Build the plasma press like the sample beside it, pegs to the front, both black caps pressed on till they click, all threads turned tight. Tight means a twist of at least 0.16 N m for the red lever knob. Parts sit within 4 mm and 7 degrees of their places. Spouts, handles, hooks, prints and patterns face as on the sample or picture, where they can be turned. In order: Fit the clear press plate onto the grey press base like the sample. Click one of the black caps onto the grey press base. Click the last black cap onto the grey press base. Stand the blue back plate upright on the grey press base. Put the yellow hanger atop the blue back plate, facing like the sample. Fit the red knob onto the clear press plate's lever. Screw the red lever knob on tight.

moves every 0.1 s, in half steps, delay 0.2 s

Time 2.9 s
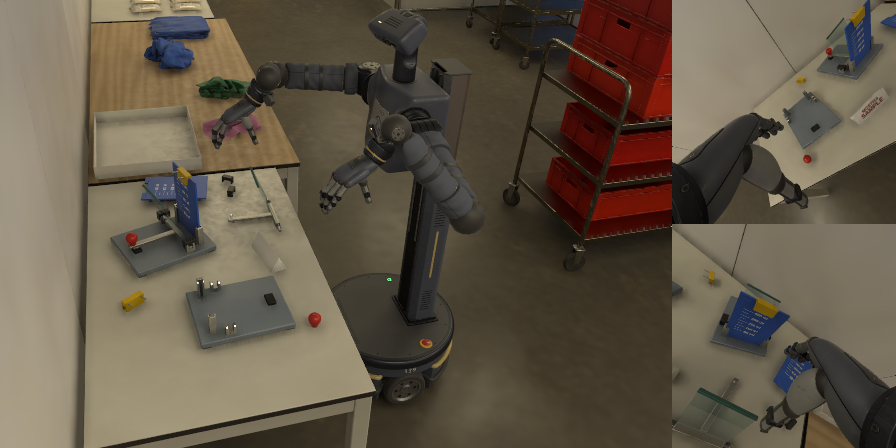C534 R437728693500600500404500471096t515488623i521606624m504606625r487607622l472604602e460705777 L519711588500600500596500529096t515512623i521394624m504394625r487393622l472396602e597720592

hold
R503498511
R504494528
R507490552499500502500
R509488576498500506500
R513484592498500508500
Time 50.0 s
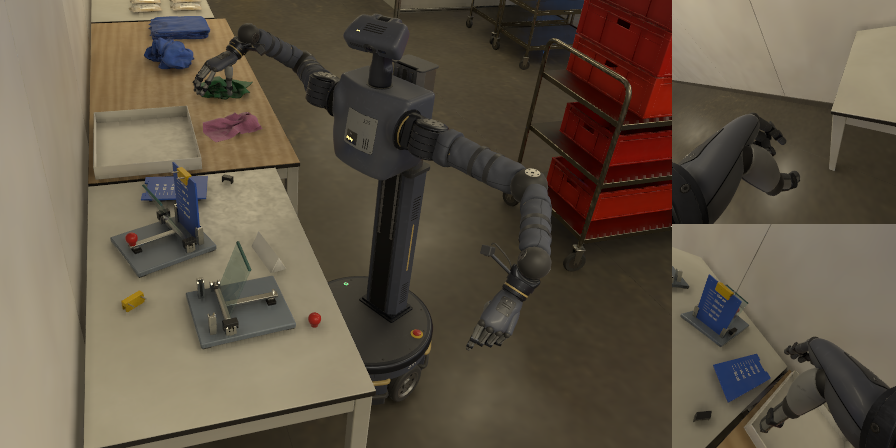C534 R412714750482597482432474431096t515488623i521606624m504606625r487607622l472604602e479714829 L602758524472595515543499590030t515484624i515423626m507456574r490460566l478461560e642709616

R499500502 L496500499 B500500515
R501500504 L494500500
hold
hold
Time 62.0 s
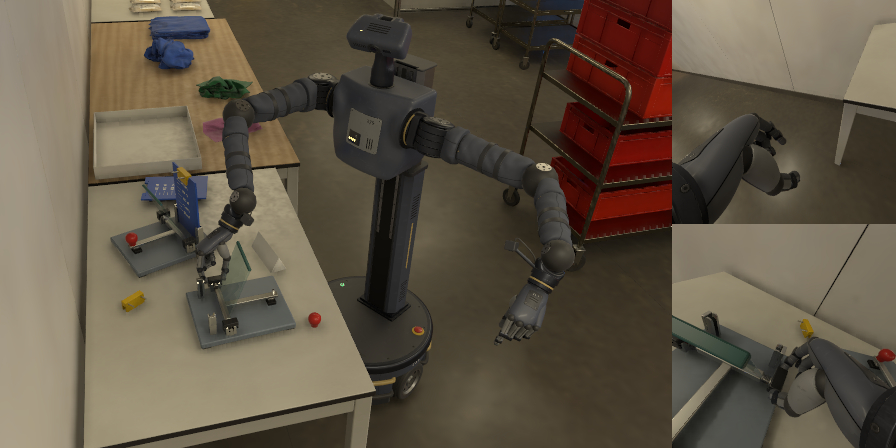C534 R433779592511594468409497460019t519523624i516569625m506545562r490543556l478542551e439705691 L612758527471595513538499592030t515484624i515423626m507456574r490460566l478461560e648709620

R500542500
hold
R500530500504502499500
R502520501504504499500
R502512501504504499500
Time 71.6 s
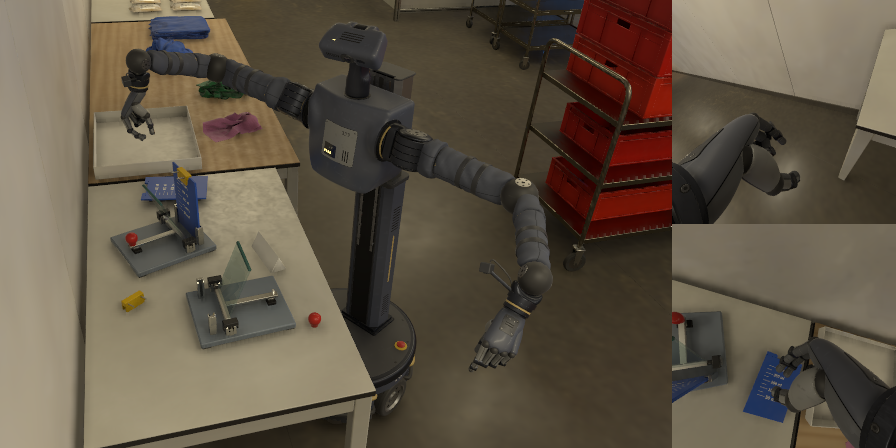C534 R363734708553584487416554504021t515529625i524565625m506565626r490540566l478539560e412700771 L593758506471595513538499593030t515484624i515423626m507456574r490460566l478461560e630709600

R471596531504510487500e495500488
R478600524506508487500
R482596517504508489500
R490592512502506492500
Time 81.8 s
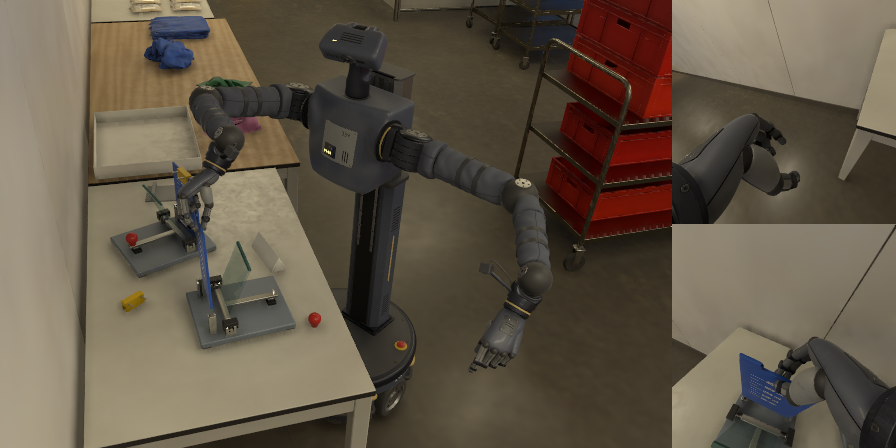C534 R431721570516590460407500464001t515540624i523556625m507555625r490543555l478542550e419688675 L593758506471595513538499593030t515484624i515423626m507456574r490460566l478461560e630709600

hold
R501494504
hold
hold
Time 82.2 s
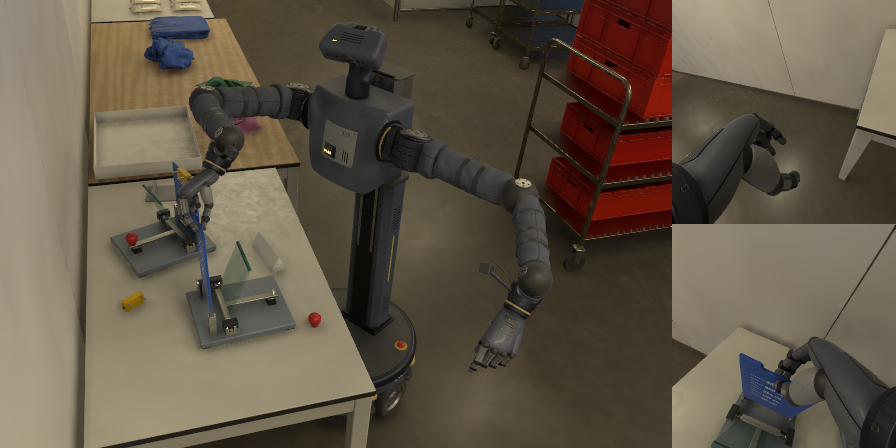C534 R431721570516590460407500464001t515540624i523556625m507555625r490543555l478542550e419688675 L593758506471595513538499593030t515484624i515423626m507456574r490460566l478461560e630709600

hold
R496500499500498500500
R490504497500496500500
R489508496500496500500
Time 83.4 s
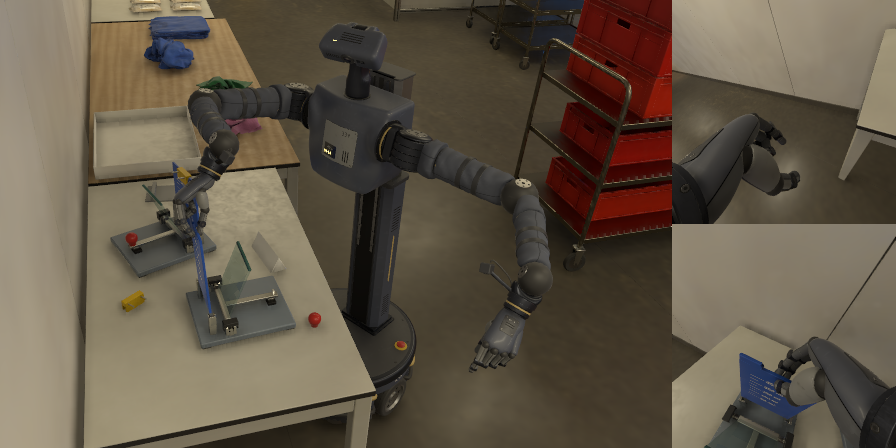C534 R428725569517590461408500461001t515540624i523556625m507555625r490543555l478542550e418691676 L593758506471595513538499593030t515484624i515423626m507456574r490460566l478461560e630709600

hold
hold
hold
hold
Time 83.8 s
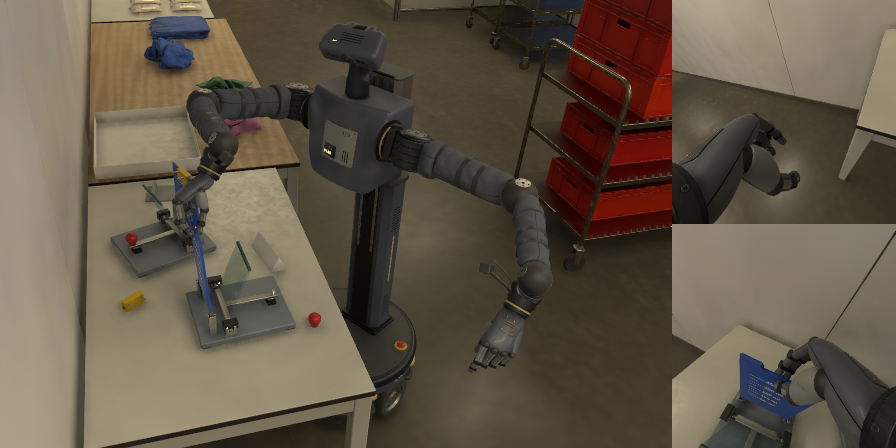C534 R428725571517590460408500461001t515540624i523556625m507555625r490543555l478542550e417691676 L593758506471595513538499593030t515484624i515423626m507456574r490460566l478461560e630709600

hold
R499498504500502500500
R502504501502502501500
R504508495503500503500
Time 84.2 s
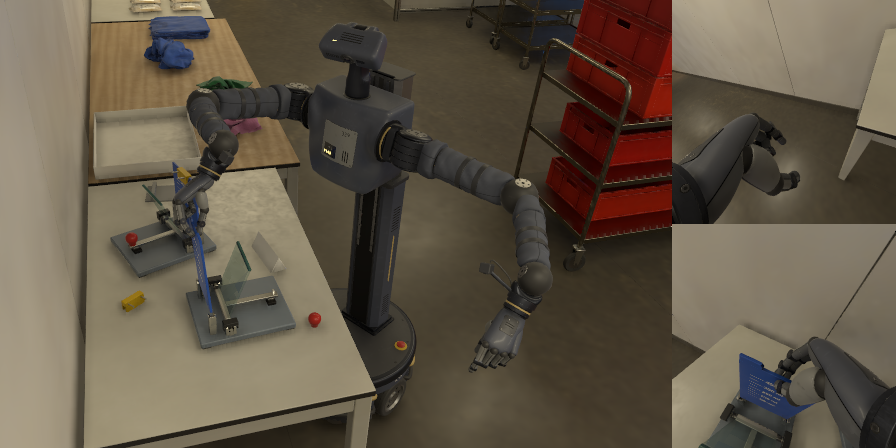C534 R428725571517590460408500461001t515540624i523556625m507555625r490543555l478542550e417691676 L593758506471595513538499593030t515484624i515423626m507456574r490460566l478461560e630709600

R505512491505500504500
R506512489506500502500
R504506493
R500500500502500501500
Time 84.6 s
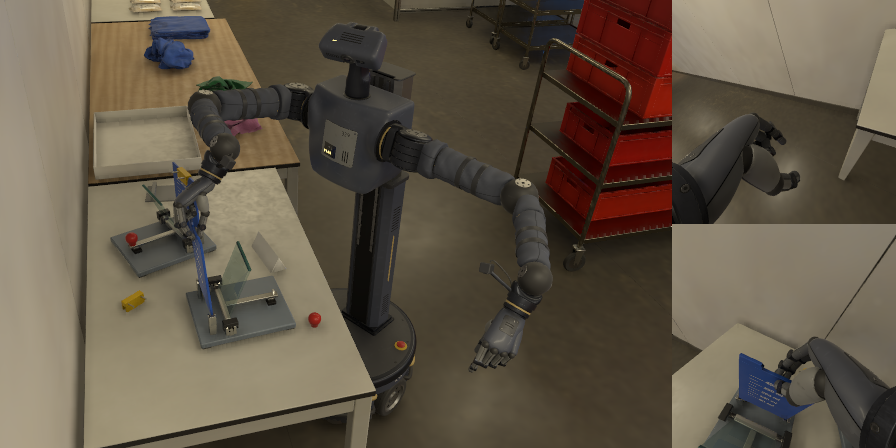C534 R428728569515592463408500461001t515540624i523556625m507555625r490543555l478542550e419692673 L593758506471595513538499593030t515484624i515423626m507456574r490460566l478461560e630709600

hold
hold
hold
hold
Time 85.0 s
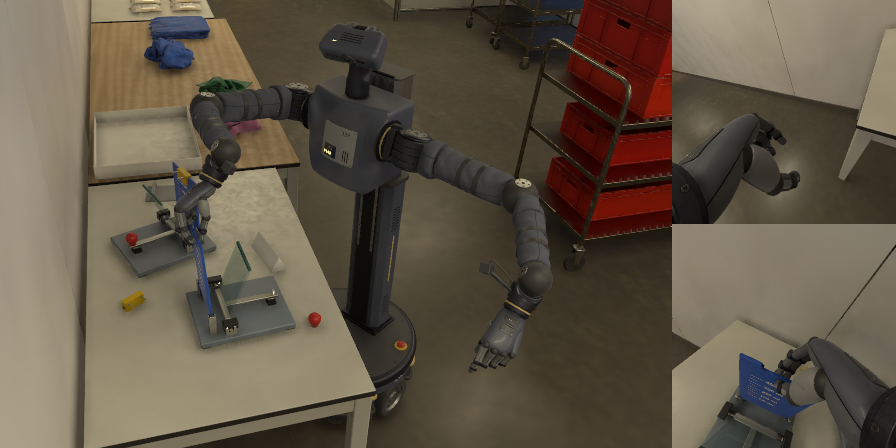C534 R429729569515592465408500461001t515540624i523556625m507555625r490543555l478542550e420692673 L593758506471595513538499593030t515484624i515423626m507456574r490460566l478461560e630709600

R509510497501500504500
R516524495503500509500e514502483
R516532495503500509500e513504485
R509530497502500507500e507508492
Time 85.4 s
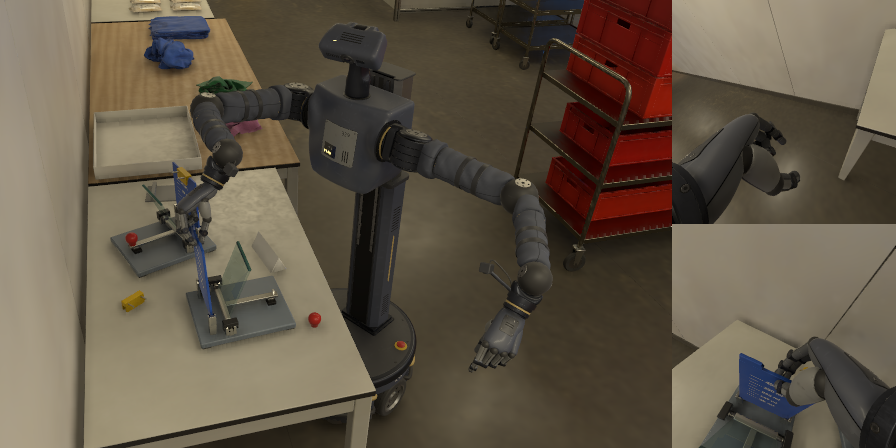C534 R430732568512593466408498461001t515540624i523556625m507555625r490543555l478542550e421692671 L593758506471595513538499593030t515484624i515423626m507456574r490460566l478461560e630709600

R506528502e502512494
R501524503e498512499
R499514504e498508499
R499502502e500500500
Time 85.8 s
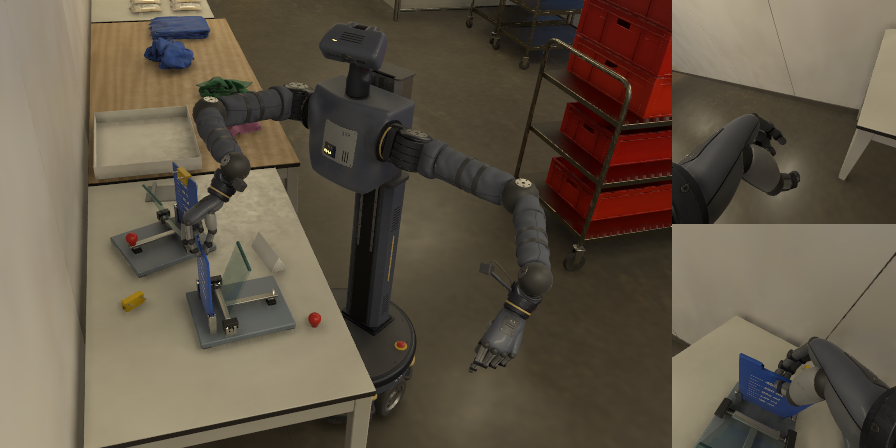C534 R432739567509594467408495461001t515540624i523556625m507555625r490543555l478542550e422695669 L593758506471595513538499593030t515484624i515423626m507456574r490460566l478461560e630709600

hold
hold
hold
R499498502t500513495i500496498m499493497
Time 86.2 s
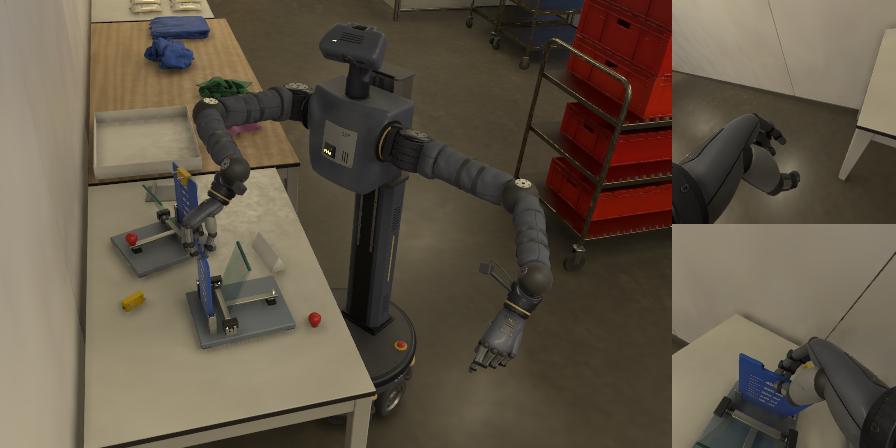C534 R432740567509594467408495461001t515540624i523556625m507555625r490543555l478542550e422695670 L593759506471595513538499593030t515484624i515423626m507456574r490460566l478461560e630709600

Rt500505499i500499500m499498499
Rt500499500i500501500m500501500
Rt500498500i500502500m500502500
R499496502t500497500i500503500m501503500
R499494502t500496500i500504500m500504500
R500488500t500494500i500505500m500506500r500498504l500499504
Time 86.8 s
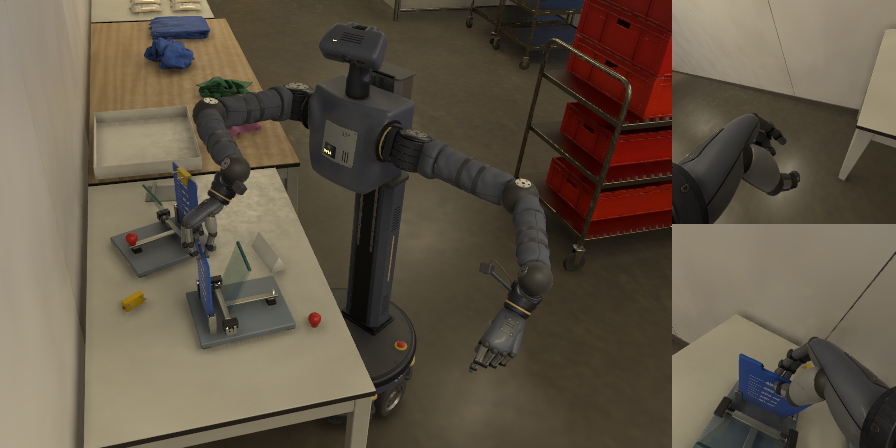C534 R432740567509594467408495461006t515537624i523558625m507557625r490543555l478542550e422695670 L593758506471595513538499593030t515484624i515423626m507456574r490460566l478461560e630709600

R500480500t500495500r500499504l500499503
R502458501t500496500i500502501m500503500r500498506l501498505
R502438501r500499504l501499502
R499424502i500501500l500500502
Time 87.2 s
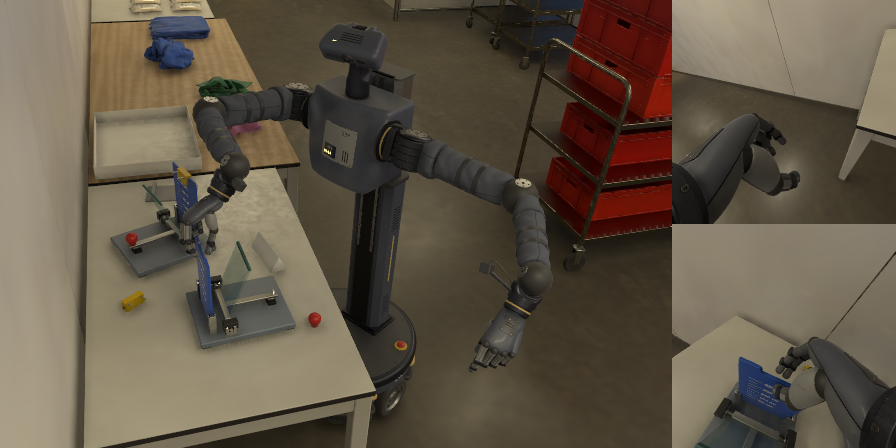C534 R431736567509594467408495461017t515531624i523563625m507563625r490541559l478541554e422693670 L593758506471595513538499593030t515484624i515423626m507456574r490460566l478461560e630709600

R499422502r500500502l500500502e510460503
R500436500r500500502e513462500
R500454500m499500500r500500502l501500502
R500478500r500500502
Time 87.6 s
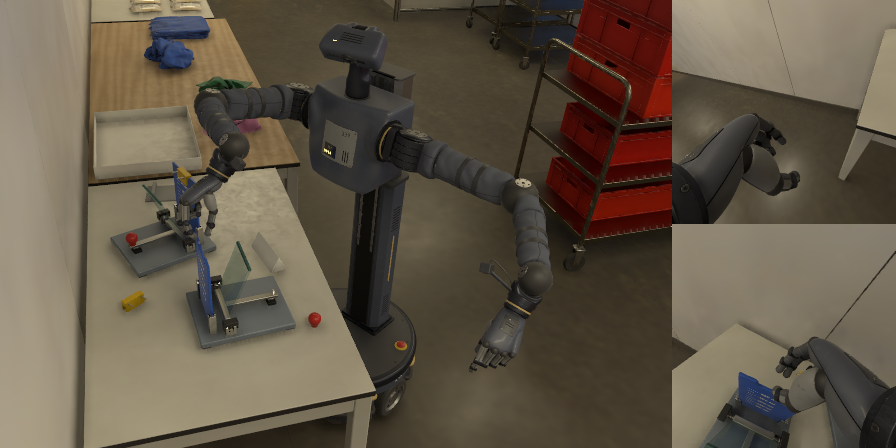C534 R432720568509594467408495461019t515530624i523564625m507564625r490540563l478540557e425685670 L593758506471595513538499593030t515484624i515423626m507456574r490460566l478461560e630709600

R498492499r500500502l500500502
hold
Rl500499501
hold
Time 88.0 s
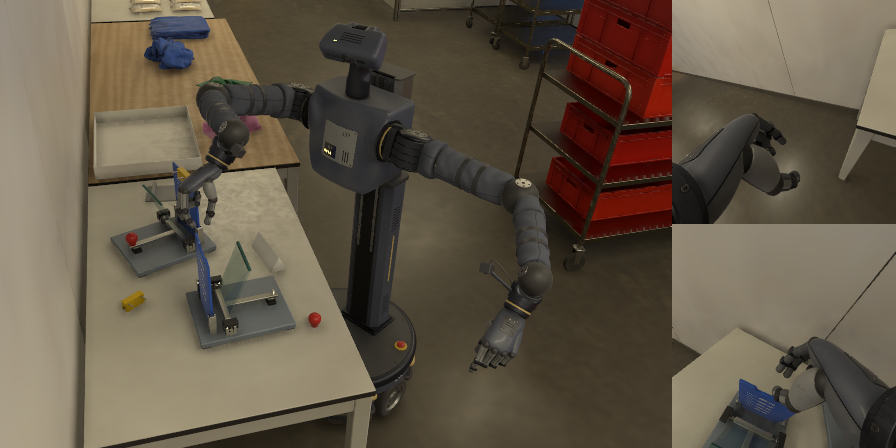C534 R431716567509594467408495461019t515530624i523564625m506564625r490540566l478540559e425683670 L593758506471595513538499593030t515484624i515423626m507456574r490460566l478461560e630709600

Rl501500500
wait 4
R500500500
hold
hold
B504500500
B515500500
B531500500
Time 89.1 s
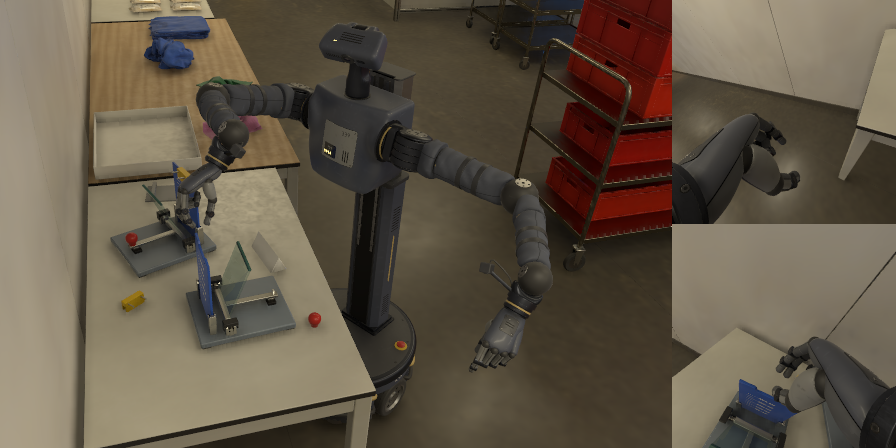C534 R431716567509594467408495461019t515530624i523564625m506564625r490540566l479539560e425683670 L593758506471595513538499593030t515484624i515423626m507456574r490460566l478461560e630709600

B545500500
B553500500
B554500500
B550500500
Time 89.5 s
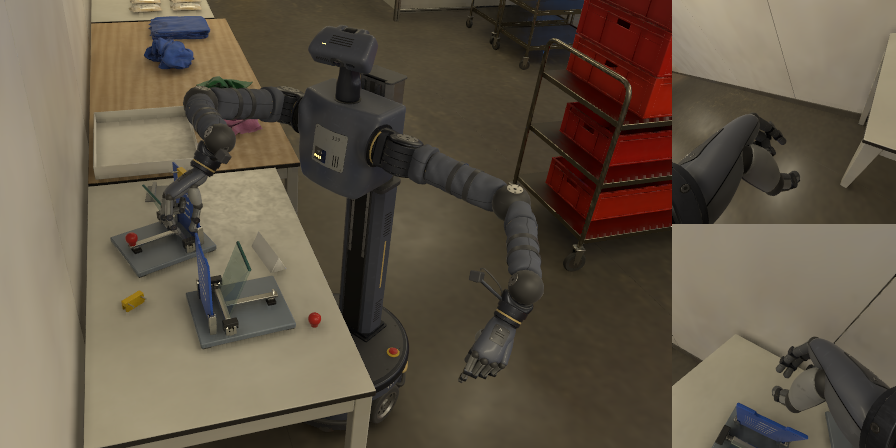C534 R419716554509594467408495461019t515530624i523564625m506564625r490540566l479539560e413683656 L581758492471595513538499593030t515484624i515423626m507456574r490460566l478461560e618709586

B540500500
B525500500
B510500500
R506494508
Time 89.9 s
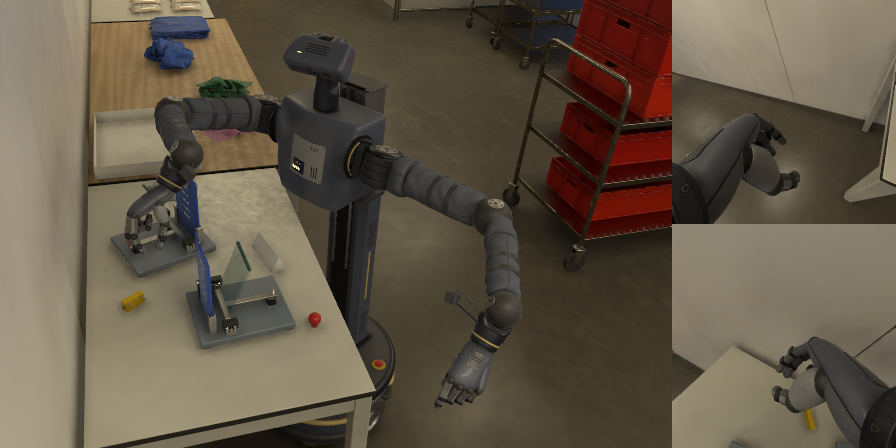C534 R407717540509594467408496461019t515530624i523564625m506564625r490540566l479539560e402683643 L569759478471595513538498592030t515484624i515423626m507456574r490460566l478461560e606709573

hold
hold
hold
hold
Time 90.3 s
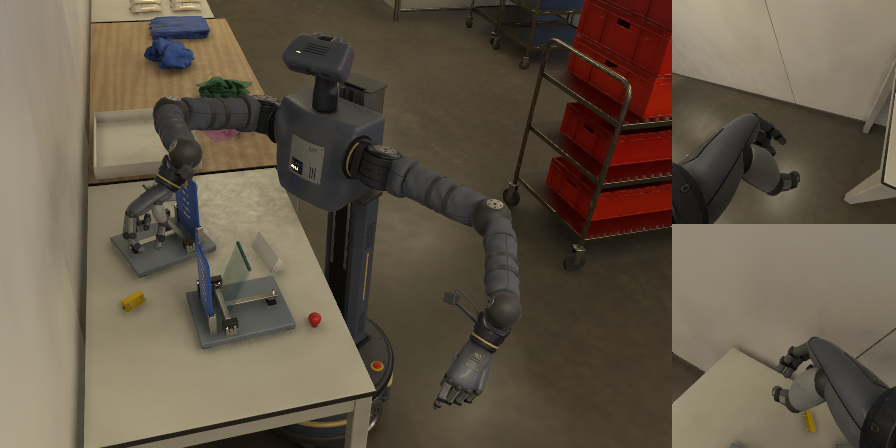C534 R408715541509594467408495461019t515530624i523564625m506564625r490540566l479539560e402683643 L570758479471595513538499593030t515484624i515423626m507456574r490460566l478461560e606709573

hold
hold
R501500503
R495514503503504497500
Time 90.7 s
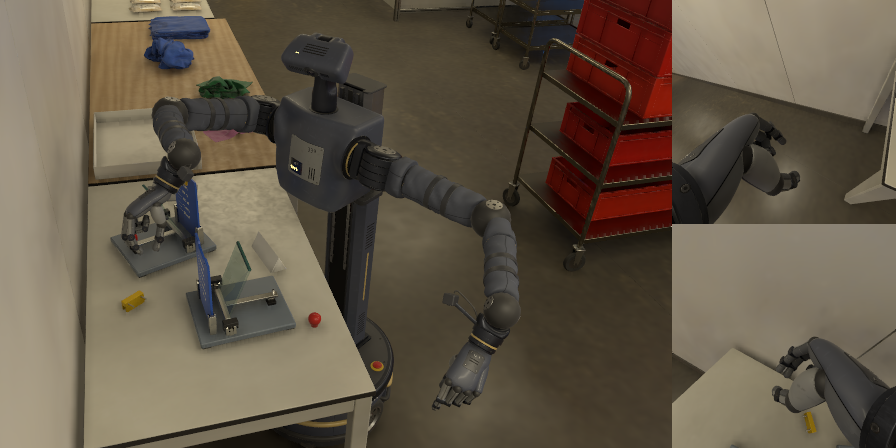C534 R408716540509594467408495461019t515530624i523564625m506564625r490540566l479539560e401684643 L569758479471595513538499593030t515484624i515423626m507456574r490460566l478461560e606709573

R484544512509516492500e501506496
R471580525516530488500e504506493
R460606542523542486500e505512491
R448624559528554486500e506516489
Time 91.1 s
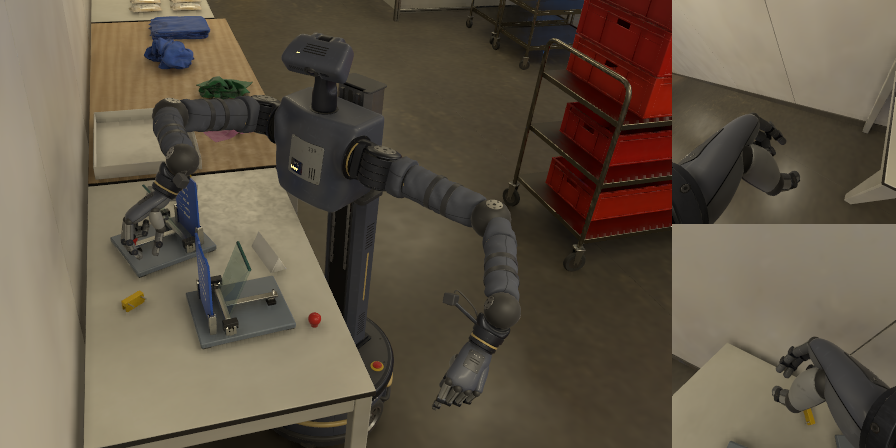C534 R405725543510595472404502472019t515530624i523564625m506564625r490540566l479539560e402685642 L569758479471595513538499593030t515484624i515423626m507456574r490460566l478461560e606709573

R441630574529566488500e508518488
R437622585527570494500e507522485
R438604591527570500500e508520488
R443582589523564505500e507516490
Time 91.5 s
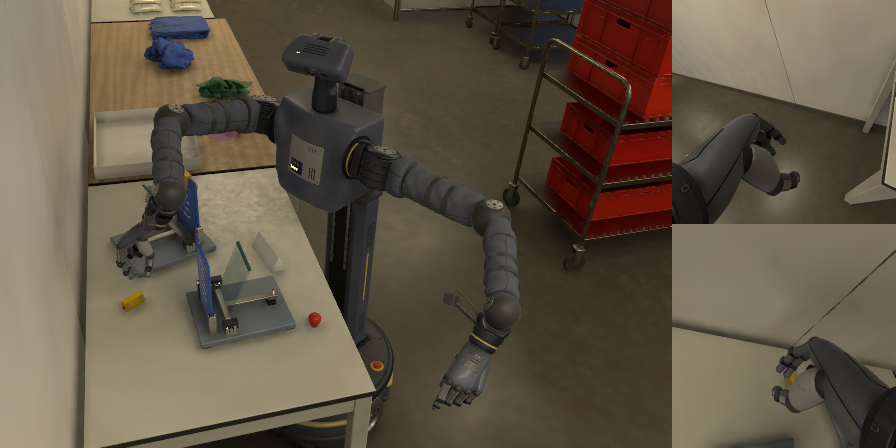C534 R392753559509599487403512520019t515530624i523564625m506564625r490540566l479539560e403689640 L569758479471595513538499593030t515484624i515423626m507456574r490460566l478461560e606709573

R453560575518554510500e507516490
R467540557514540509500e507514490
R481520534509524505500e503508497
R493506515503510503500
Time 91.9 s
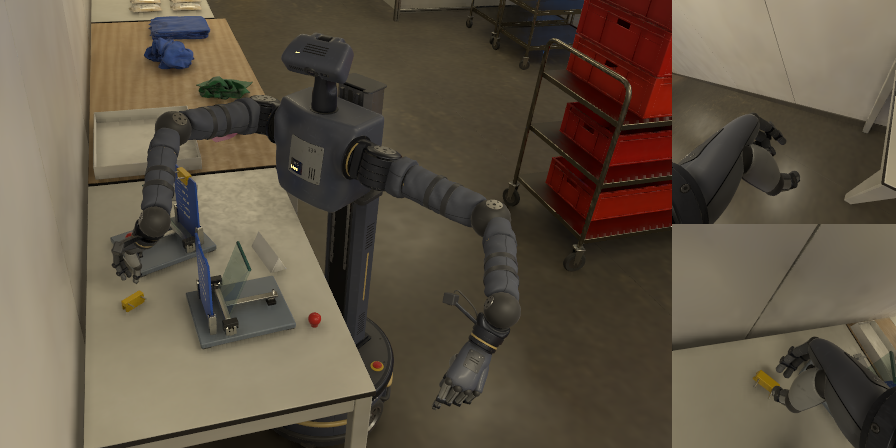C534 R381767576501600498419502559019t515530624i523564625m506564625r490540566l479539560e404692638 L569758479471595513538499593030t515484624i515423626m507456574r490460566l478461560e606709573

hold
hold
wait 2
R500518500t500496500i501504500m500504500
R500534500t500495500i501505500m500505500e494534498
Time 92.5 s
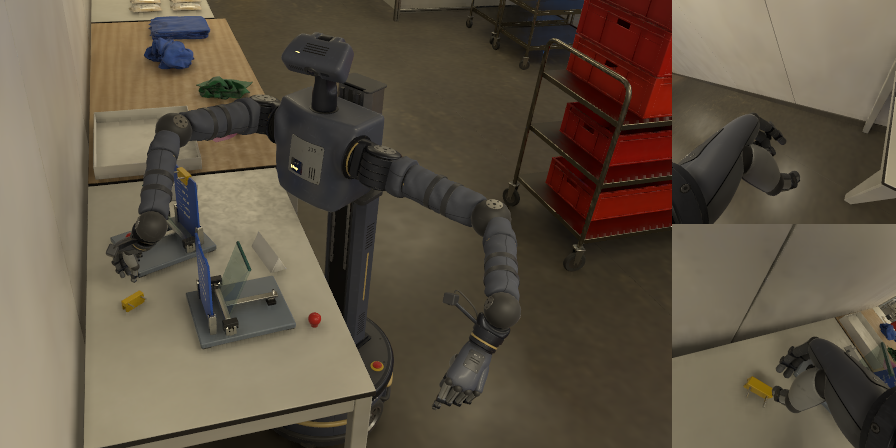C534 R381768578500600500422500562019t515530624i523564625m506564625r490540566l479539560e404693638 L569758479471595513538499593030t515484624i515423626m507456574r490460566l478461560e606709573

R500536500e491540501
R498528499e493532502
R497514501e496518499
R499504502e496512501
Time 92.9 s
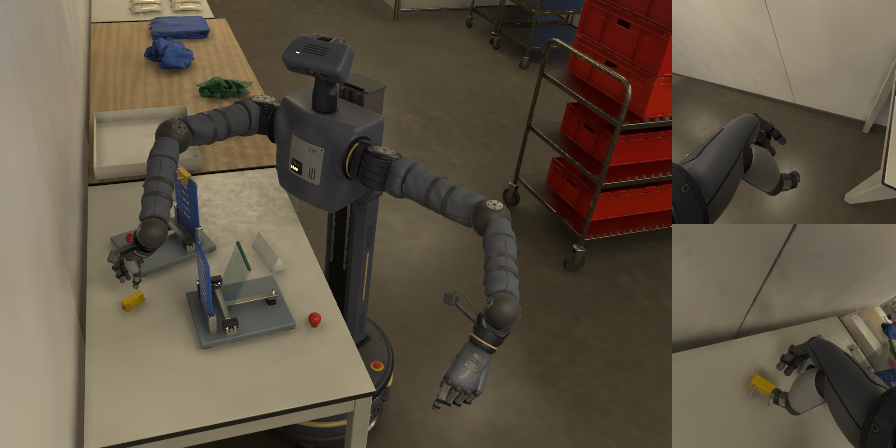C534 R381774578500600500422500562029t515525624i524569625m506569625r490540566l479539560e403700638 L569758479471595513538499593030t515484624i515423626m507456574r490460566l478461560e606709573

Re497504501
hold
hold
R500500500
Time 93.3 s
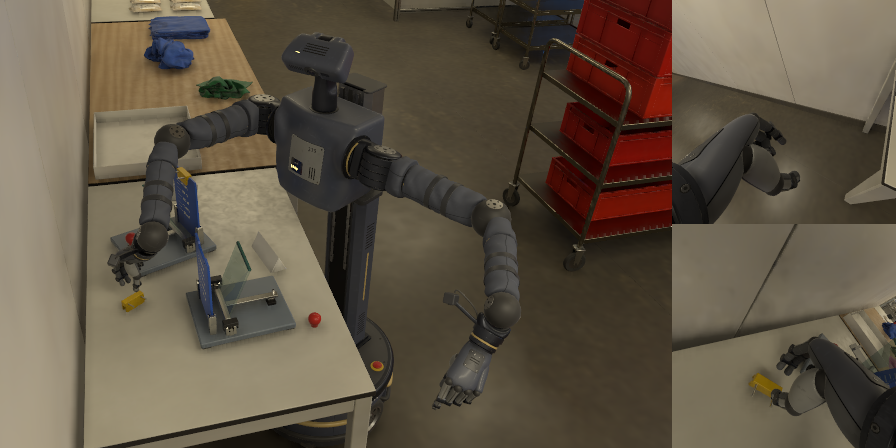C534 R380776578500600500422500562029t515525624i524569625m506569625r490540566l479539560e402701638 L569758479471595513538499593030t515484624i515423626m507456574r490460566l478461560e606709573

hold
hold
R502524501
R502546501t500503500i500497500m500496500
R500550500t500504500i500496500m500495500
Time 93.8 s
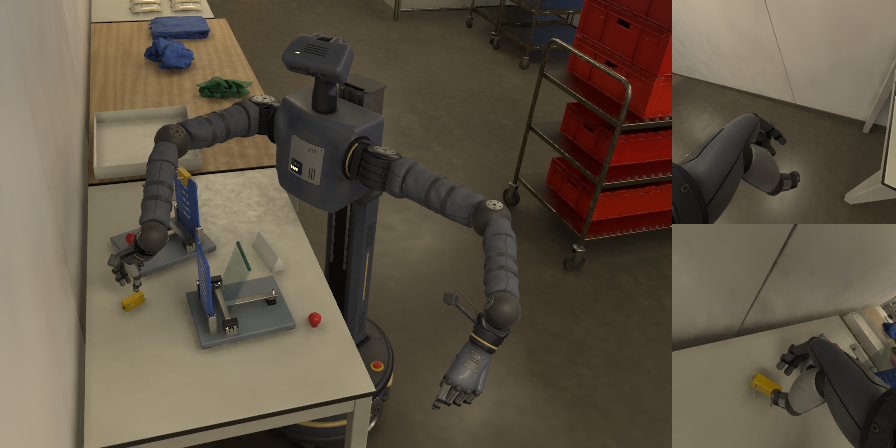C534 R381777578500600500422500562029t515525624i524569625m506569625r490540566l479539560e402702638 L569758479471595513538499593030t515484624i515423626m507456574r490460566l478461560e606709573

R498540499t500504500i500496500m500495500
R500526500t500503500i500496500m500495500
R502514501t500503500i500496500m500495500
R500504500t500503500i500496500m500495500e497512503
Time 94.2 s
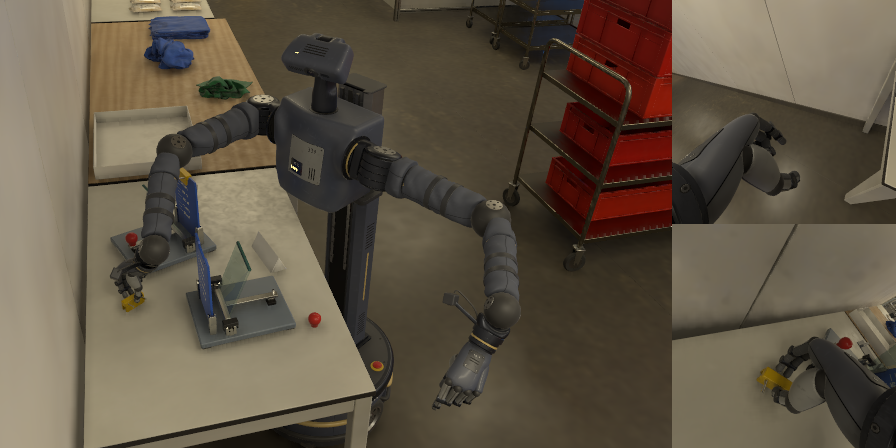C534 R381786578500600500422500562019t515529624i524565625m506563625r490540566l479539560e404708637 L569758479471595513538499593030t515484624i515423626m507456574r490460566l478461560e606709573

R500502500t500499500i500496500m500499500 Le500498500
Ri499496500
Rt500501500i499500500m500498499
Rt501512497i499497499m500494498r500500499l500500499
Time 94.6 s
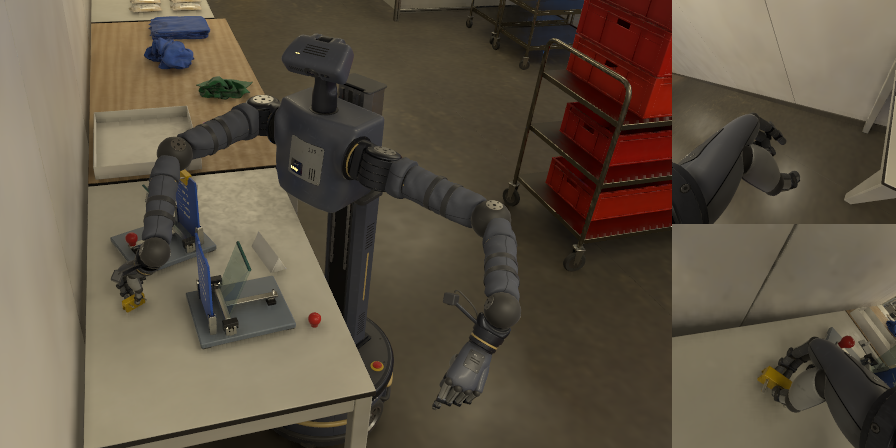C534 R381787578500600500422500562017t515529624i524560625m506560626r490540566l479539560e403709637 L569758479471595513538499593030t515484624i515423626m507456574r490460566l478461560e606709573

Rt502522493i499493497m500490495r500500497l500500497
R500498500t503526490i498489496m499488494
R499488502t502524491r500500497l501500497
R499476502500498500500m499487494r500500497
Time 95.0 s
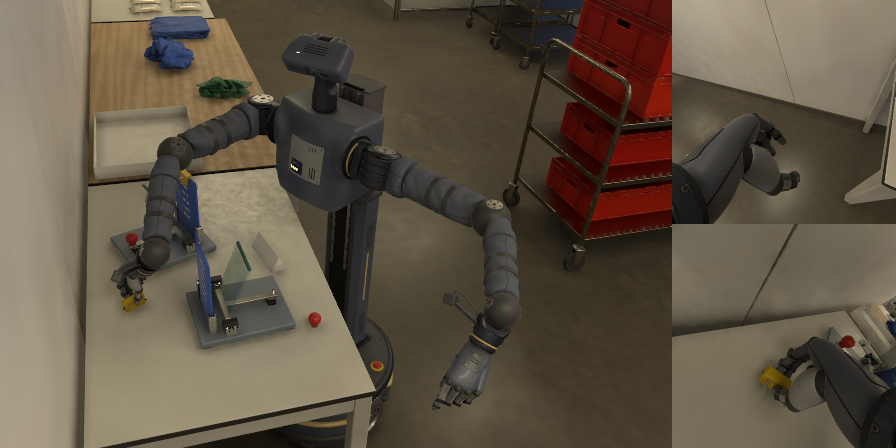C534 R381787578500600500422500562013t515532624i523560625m506559625r490540564l479539557e403709637 L569758479471595513538499593030t515484624i515423626m507456574r490460566l478461560e606709573

R502456501500496500500r500500497l501501498
R504438499500492500500r500500497l500500498
R514422496500482500500
R525414495500470500500i499489496r500501497l500500498
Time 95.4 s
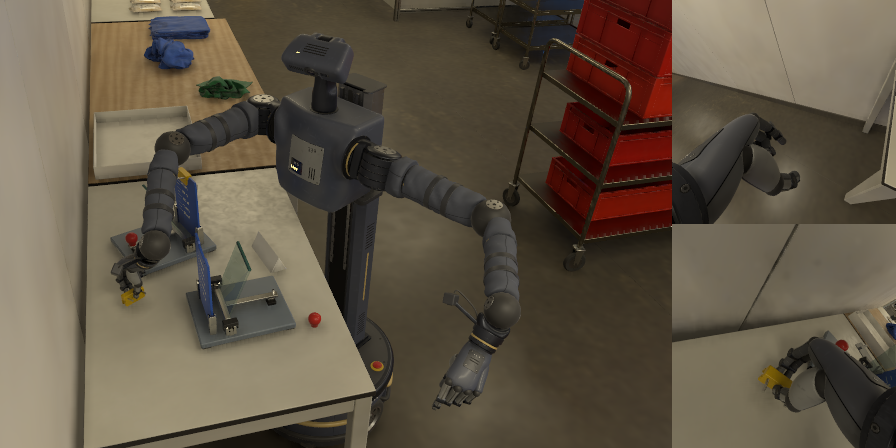C534 R381778578500600500420500559012t515532624i523560625m506559625r490540560l479540554e401704639 L569758479471595513538499593030t515484624i515423626m507456574r490460566l478461560e606709573

R535412494500464500500
R545416491500462500500
R554420488501460498500r500501499l500501499e504438514
R561424486501460498500
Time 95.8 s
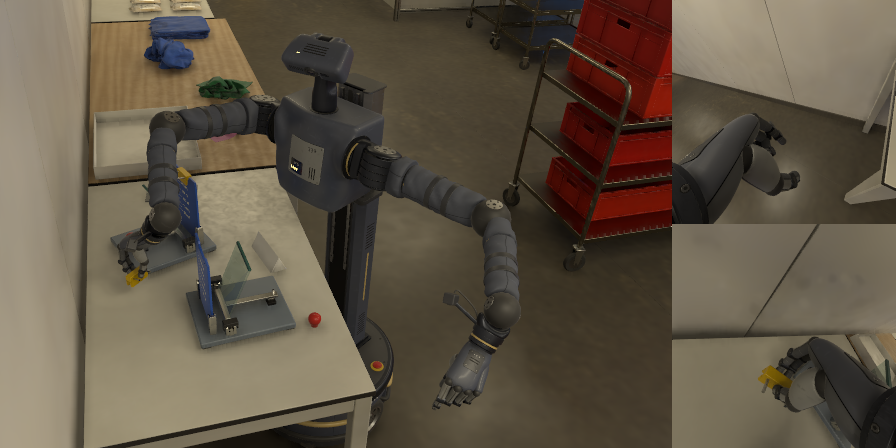C534 R389759576500600500407500537012t515532624i524560625m506559625r490541558l479540552e399691643 L569758479471595513538499593030t515484624i515423626m507456574r490460566l478461560e606709573

R567430486502462501500
R572436485500462500500r499501499l500501499
R574440484500460500500
R576440484500460500500
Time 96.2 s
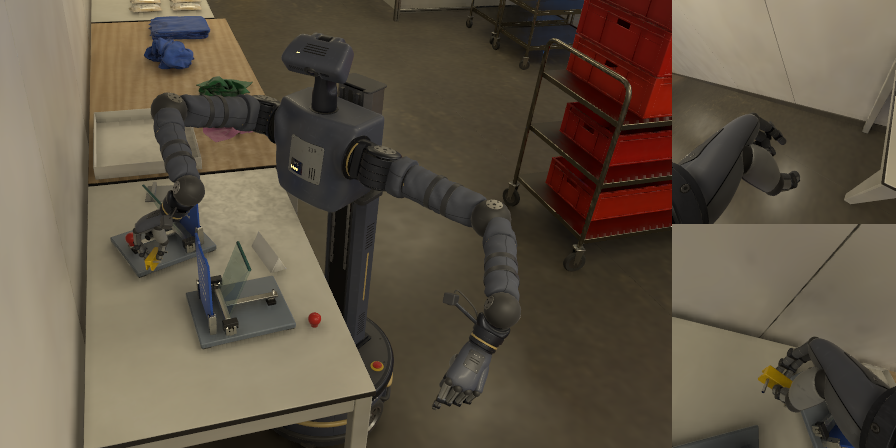C534 R403744573500600500400500508012t515532624i524560625m506559625r490542557l478541552e401680645 L569758479471595513538499593030t515484624i515423626m507456574r490460566l478461560e606709573

R576442484500462500500
R576444484501462498500e524464497
R574450484501466498500e526468496
R566460485500472500500e525478493
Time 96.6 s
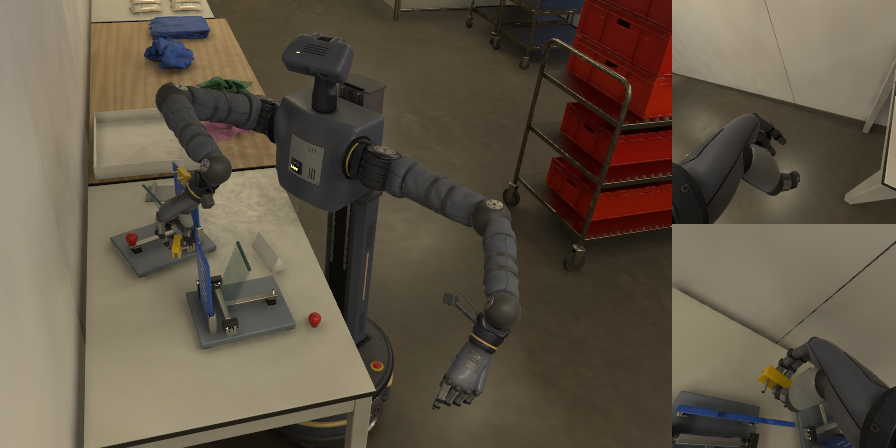C534 R420731569500600500402500478012t515532624i524560625m506559625r490542556l478542551e406672645 L569758479471595513538499593030t515484624i515423626m507456574r490460566l478461560e606709573

R549484490500482500500e518492491
R532502493500490500500e511500491
R514506496e506502494
R504504499t501523491
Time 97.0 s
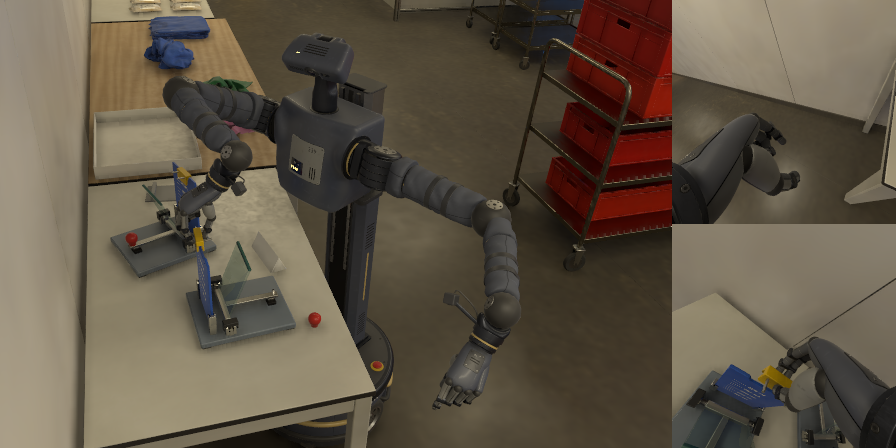C534 R431727567499600500407499464012t515532624i524560625m506559625r490542556l478542551e410669643 L570758479471595513538499593030t515484624i515423626m507456574r490460566l478461560e606709573

hold
hold
hold
R498508499497494501500
R498516499497490503500
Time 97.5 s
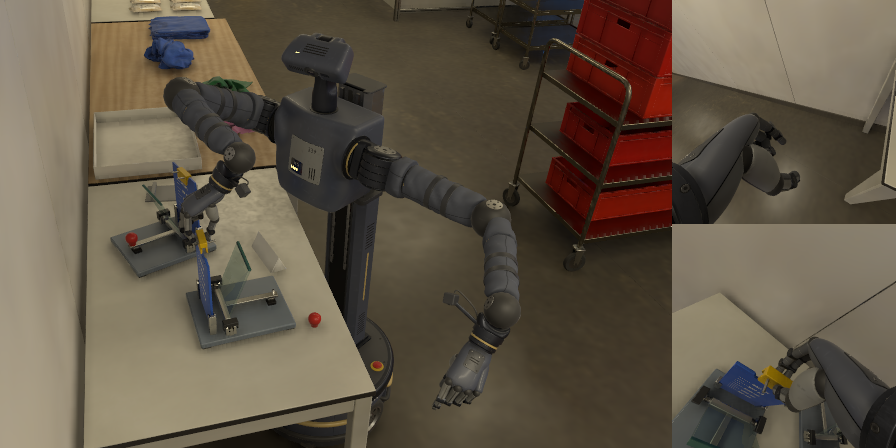C534 R432727567499600500407500464012t515532624i524560625m506559625r490542556l478542551e410669642 L569758479471595513538499593030t515484624i515423626m507456574r490460566l478461560e606709573

R499522502
R499524502
R500524500
R500524500
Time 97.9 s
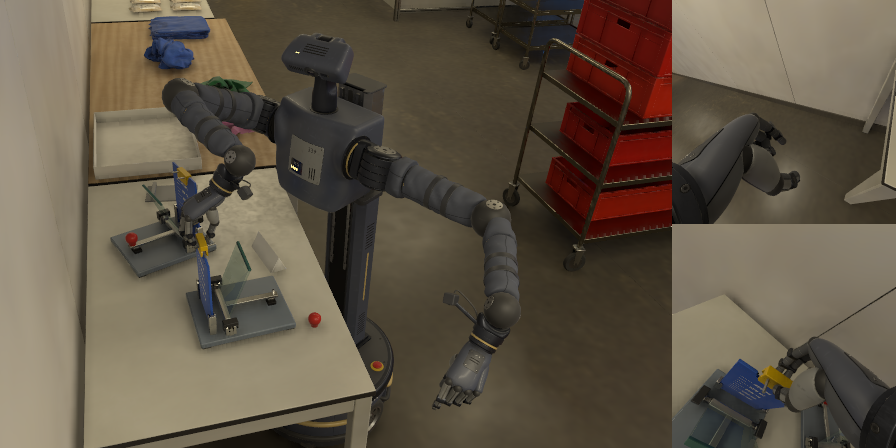C534 R432731567498600499409498459012t515532624i524560625m506559625r490542556l478542551e409671642 L569758479471595513538499593030t515484624i515423626m507456574r490460566l478461560e606709573

R500520500500498500500
R500514500
hold
hold
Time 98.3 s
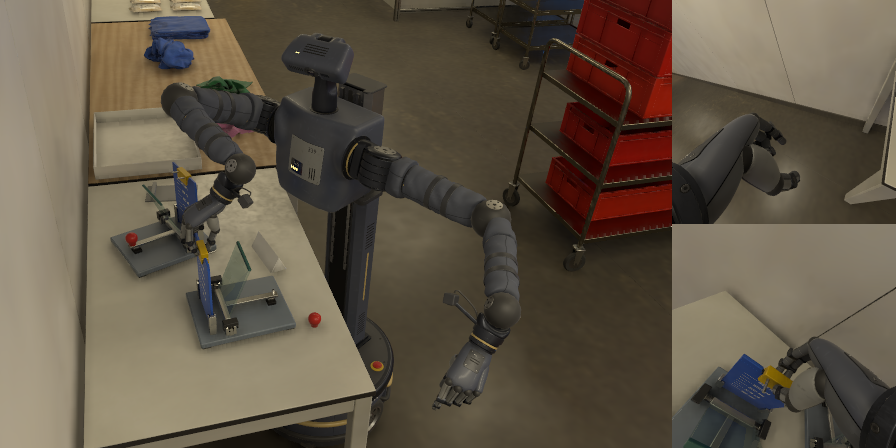C534 R432736566498600499409498459012t515532624i524560625m506559625r490542556l478542551e408674642 L569758479471595513538499593030t515484624i515423626m507456574r490460566l478461560e606709573

R499500502
hold
hold
hold
Rt500512496i499494498m500493497
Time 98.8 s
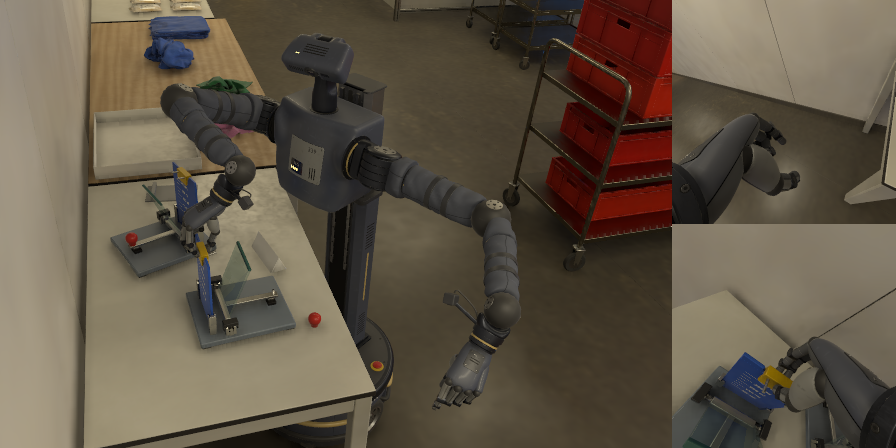C534 R432736567498600499409498459012t515532624i524560625m506559625r490542556l478542551e408674642 L569758479471595513538499593030t515484624i515423626m507456574r490460566l478461560e606709573

Rt501500500i500499500m500499500
R500498500t500499500i500502500m500501500
Rt500498500i500503500m500503500
R500498500t500497500i500504500m500504500
R500494500t500494500i500506500m500509500r500499502l500499501
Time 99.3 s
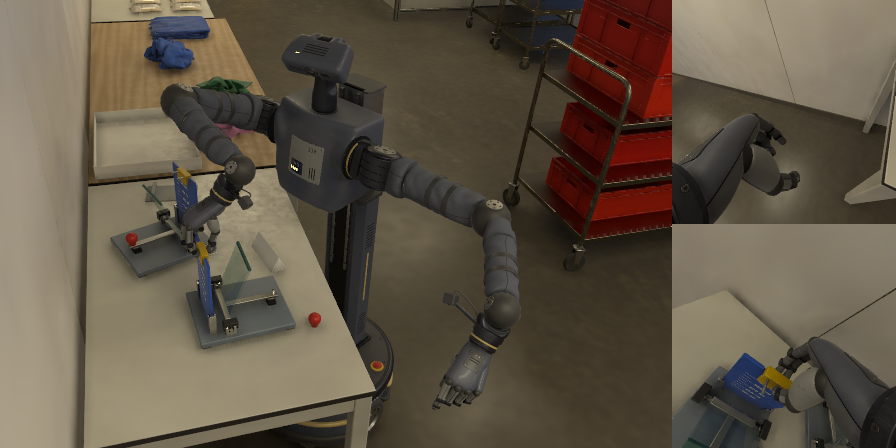C534 R432736566498600499409498459017t515529624i524562625m506561625r490542556l478542551e408674642 L569758479471595513538499593030t515484624i515423626m507456574r490460566l478461560e606709573

R500488500t500496500i500506500m500507500r501497503l501497503
R500482500r500499506l501498505
R499466502r500499504l501499503
R499450502r500500503l500500502e507472511
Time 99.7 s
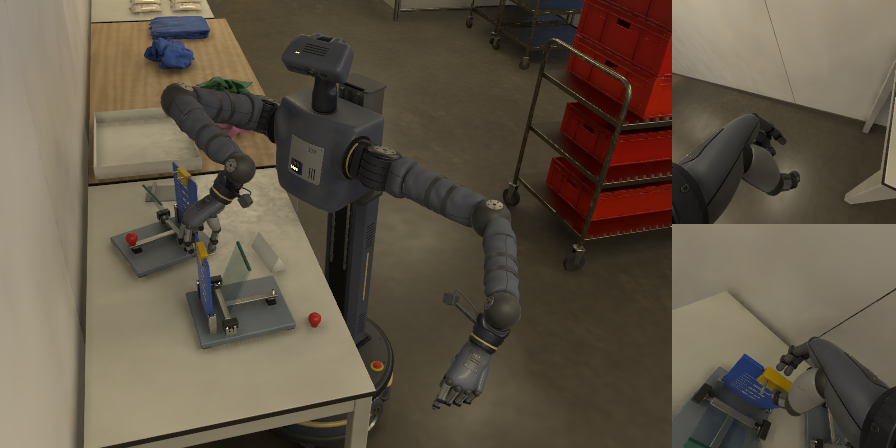C534 R432734566498600499409498459029t515525624i524569625m506569625r490540560l479539554e408673642 L569758479471595513538499593030t515484624i515423626m507456574r490460566l478461560e606709573

R499440502r500500502l500500502e511468512
R500438500r500500502e509472511
R500448500r500500502l501500502
R500462500r500500502
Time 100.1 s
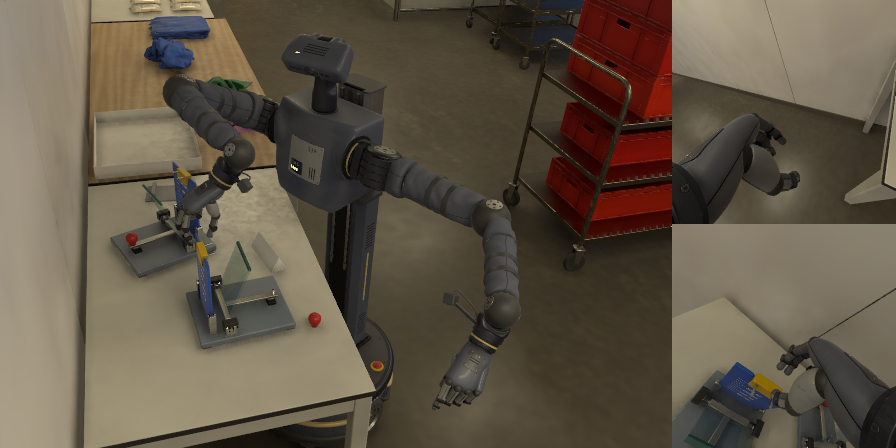C534 R432722566498600499409498459030t515524624i524569625m506569625r490540563l478539557e410667644 L569758479471595513538499593030t515484624i515423626m507456574r490460566l478461560e606709573

R500480500r500500502l500500502
hold
Rl500500501
hold
